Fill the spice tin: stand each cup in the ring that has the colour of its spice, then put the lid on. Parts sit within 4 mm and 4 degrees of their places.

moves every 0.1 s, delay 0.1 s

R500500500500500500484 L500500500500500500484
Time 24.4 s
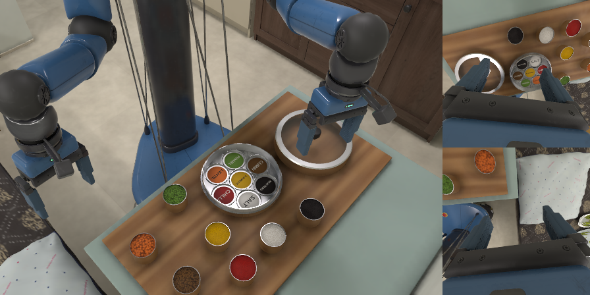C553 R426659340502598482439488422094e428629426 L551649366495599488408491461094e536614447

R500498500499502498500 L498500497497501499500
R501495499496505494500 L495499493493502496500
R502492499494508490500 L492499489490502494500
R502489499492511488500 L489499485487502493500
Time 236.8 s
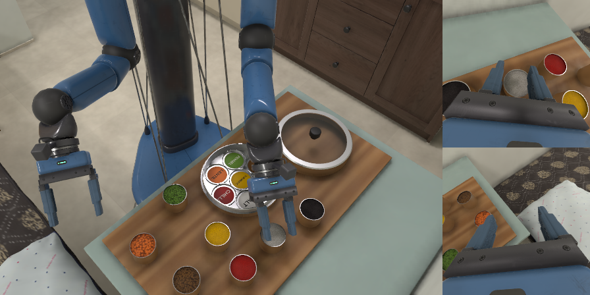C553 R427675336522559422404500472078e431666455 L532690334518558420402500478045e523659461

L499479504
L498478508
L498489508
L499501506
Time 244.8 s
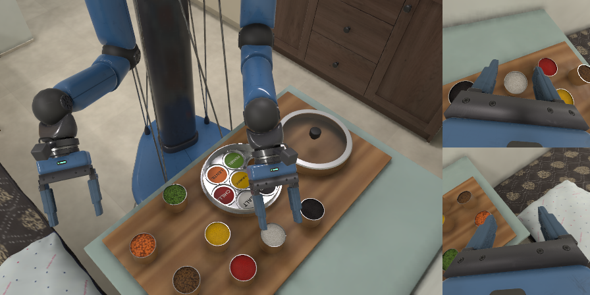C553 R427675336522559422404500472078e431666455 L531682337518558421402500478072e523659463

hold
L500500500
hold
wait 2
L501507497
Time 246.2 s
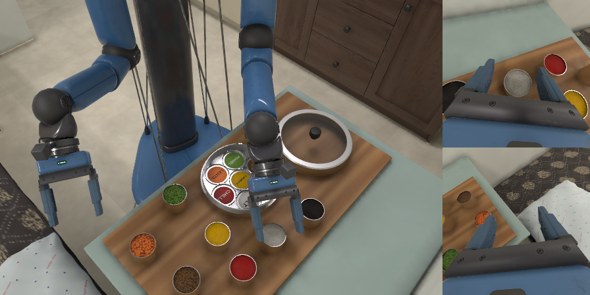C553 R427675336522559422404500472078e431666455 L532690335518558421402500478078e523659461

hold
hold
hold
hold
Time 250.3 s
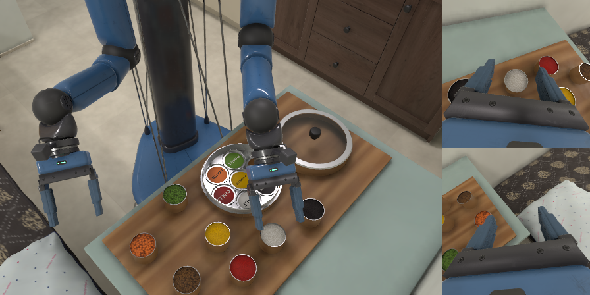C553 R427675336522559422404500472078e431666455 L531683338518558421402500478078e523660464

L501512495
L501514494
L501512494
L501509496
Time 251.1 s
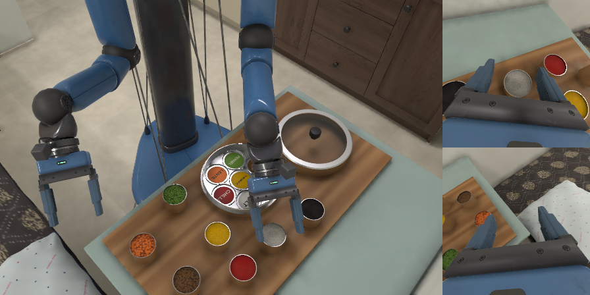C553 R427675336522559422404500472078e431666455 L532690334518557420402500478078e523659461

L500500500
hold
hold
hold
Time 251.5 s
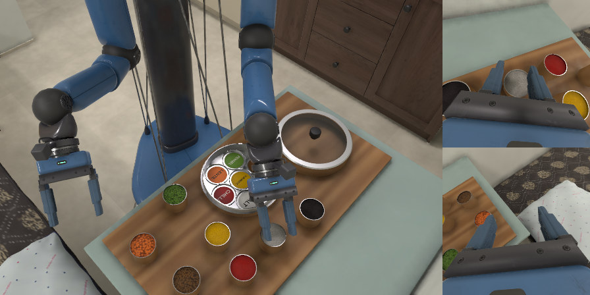C553 R427675336522559422404500472078e431666455 L532690334518557420402500478045e523659461

hold
L500492501
L500484501500500500533
L499479504
L498478507
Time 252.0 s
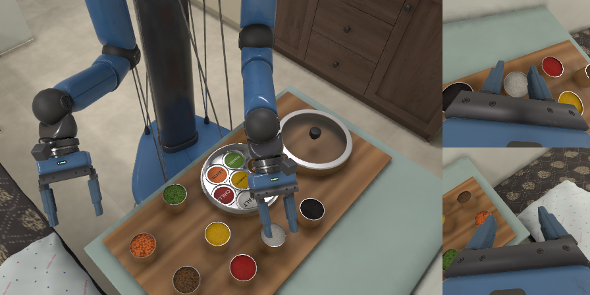C553 R427675336522559422404500472078e431666455 L532686335518557420402500478045e523659461

L498489508
L499501506
L500504503
L500502501
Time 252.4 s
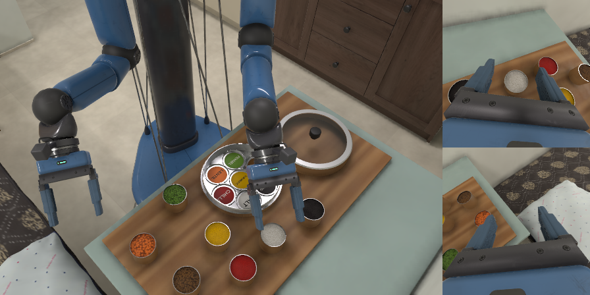C553 R427675336522559422404500472078e431666455 L531683338518557420402500478078e523660464

hold
hold
L500506498
L501512495
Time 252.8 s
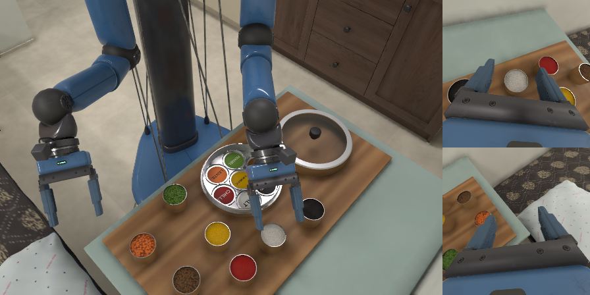C553 R427675336522559422404500472078e431666455 L531683338518557420402500478078e523660464

L502514493
L501513494
L501509496
L500505498500500501467
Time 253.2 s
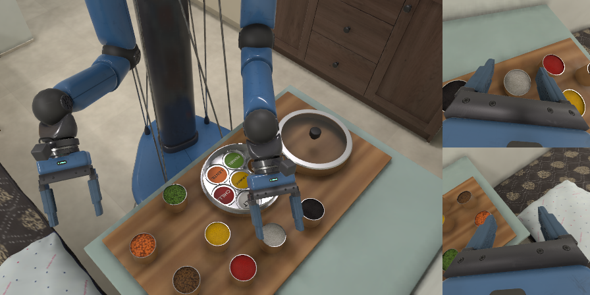C553 R427675336522559422404500472078e431666455 L532689335518557420402500478078e523659462

L500503499
L500502499
hold
hold
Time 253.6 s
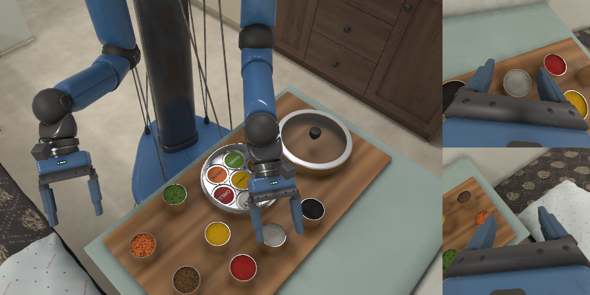C553 R427675336522559422404500472078e431666455 L532690334518558420402500478073e523659461

hold
hold
hold
hold
L500492500
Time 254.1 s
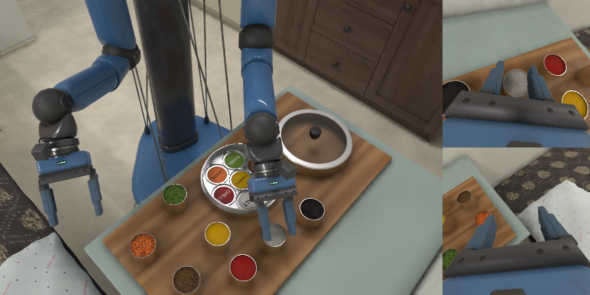C553 R427675336522559422404500472078e431666455 L532690334518558420402500478045e523659461

L500484501500500500533
L499479504
L499479508
L498489508
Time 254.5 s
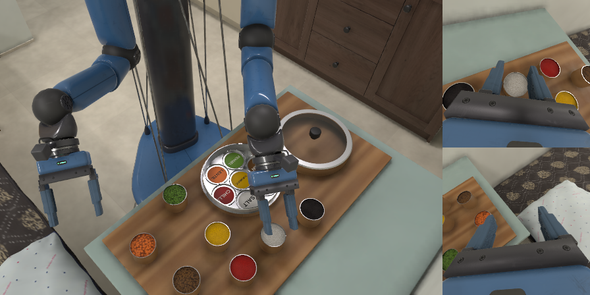C553 R427675336522559422404500472078e431666455 L531683336518558420402500478045e523659462

L499501506
L500504503
hold
hold
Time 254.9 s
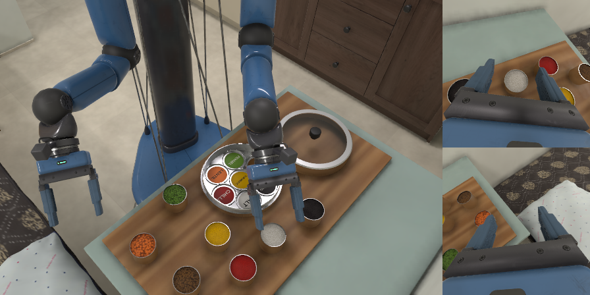C553 R427675336522559422404500472078e431666455 L531683338518558420402500478078e523660464

hold
hold
L500506498
L500513495
L501514494
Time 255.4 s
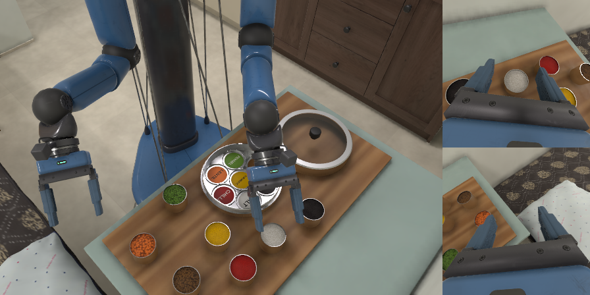C553 R427675336522559422404500472078e431666455 L531685337518558420402500478078e523660464

L501512494
L501509496
L501506497500500500467
L500503499
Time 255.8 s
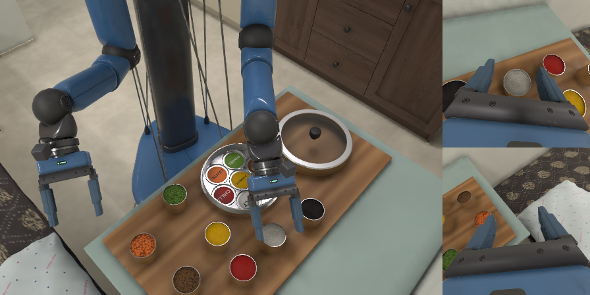C553 R427675336522559422404500472078e431666455 L532690335518558420402500478078e523659462

L500502500
L500501500
hold
hold
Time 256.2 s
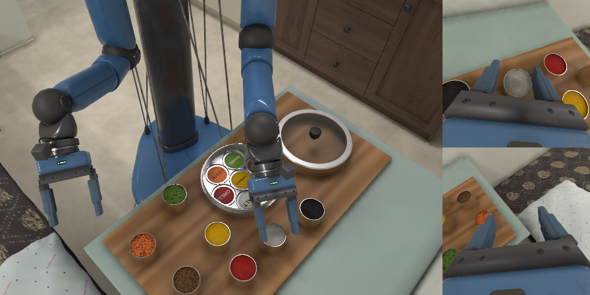C553 R427675336522559422404500472078e431666455 L532691334518558420402500478054e523659461

hold
hold
hold
L500492500
L499484501500500500533
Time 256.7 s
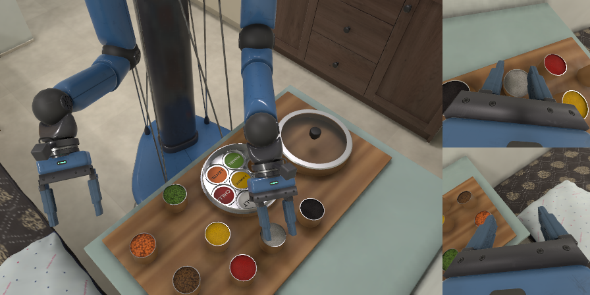C553 R427675336522559422404500472078e431666455 L532690335518558420402500478045e523659461

L499479504
L499478508
L499489508
L499501506
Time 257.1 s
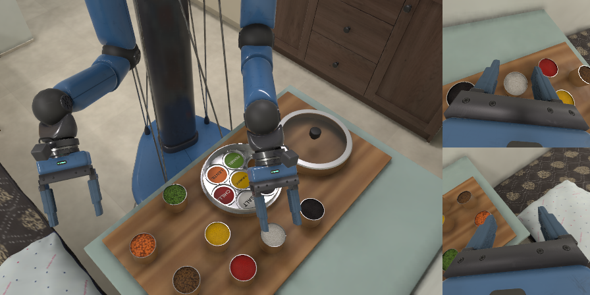C553 R427675336522559422404500472078e431666455 L531682337518558420402500478067e523659462

L499504503
hold
hold
hold
L501506498
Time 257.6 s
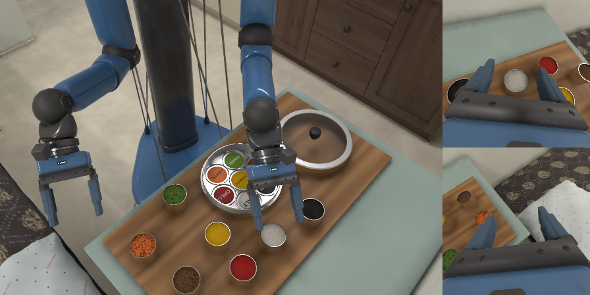C553 R427675336522559422404500472078e431666455 L531683338518558420402500478078e523660464

L502512495
L502514493
L502513494
L501509496
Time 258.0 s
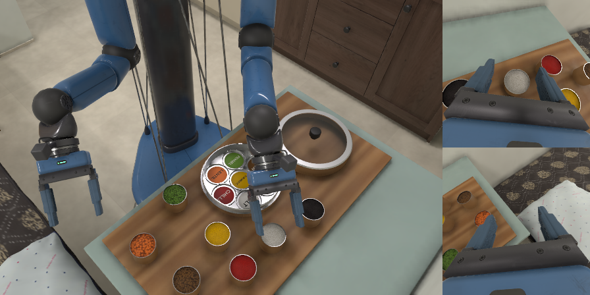C553 R427675336522559422404500472078e431666455 L532687336518558420402500478078e523659462

L500506497500500500467
L500503498
L500502500
hold
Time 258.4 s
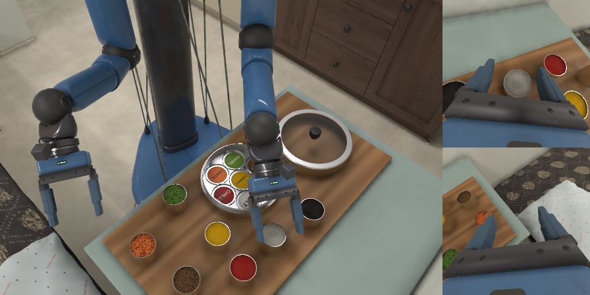C553 R427675336522559422404500472078e431666455 L532690334518558420402500478078e523659461

L500500500
hold
hold
hold
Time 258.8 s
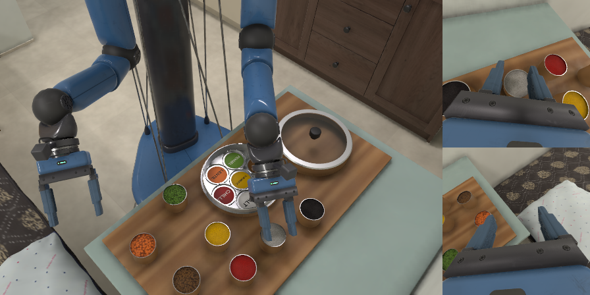C553 R427675336522559422404500472078e431666455 L532691334518558420402500478045e523659461

hold
L500492500
L500484501500500500533
L499478505
L498478508
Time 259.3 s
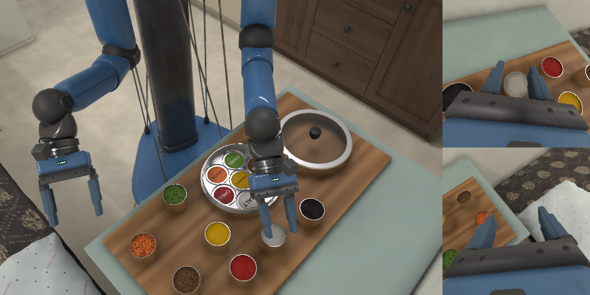C553 R427675336522559422404500472078e431666455 L532687334518558420402500478045e523659461

L498489508
L499501506
L499504503
hold
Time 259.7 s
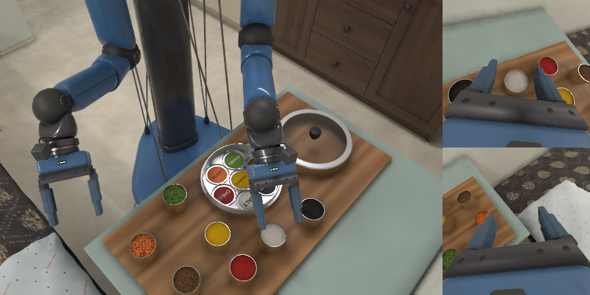C553 R427675336522559422404500472078e431666455 L531682338518558420402500478076e523660463

L500501500
hold
hold
hold
L501506498
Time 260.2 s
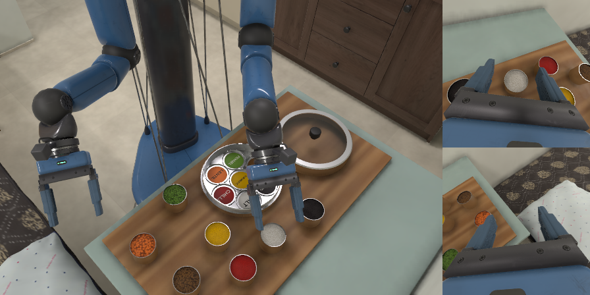C553 R427675336522559422404500472078e431666455 L531683338518558420402500478078e523660464

L501512495
L502514494
L501512494
L501509496
